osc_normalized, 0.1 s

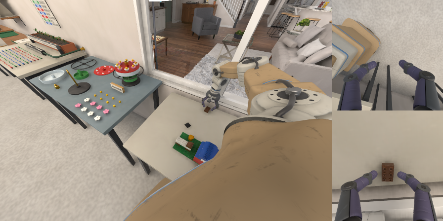R 290 -665 40, 0 0 -100, 99 15 0, 45, tips 0 -32 145, 0 30 146. L 278 341 133, 0 0 -100, 73 68 0, 51, tips 0 34 146, 0 -33 146. Base. Head -42 48. Camera 80 -54 637, 49 -45 -75, -67 -74 0

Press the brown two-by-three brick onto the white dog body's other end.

[-0.003, -0.002, -0.036, 0.000, 0.000, 0.000, 0.30, 0.000, 0.013, 0.000, 0.000, -0.016, 0.000, -0.002, 0.002, 0.000, 0.000, 0.000, 0.000, 0.18, 0.000, 0.000, 0.000, 0.000, 0.000, 0.000, 0.000, 0.000, 0.000, 0.000, 0.000]
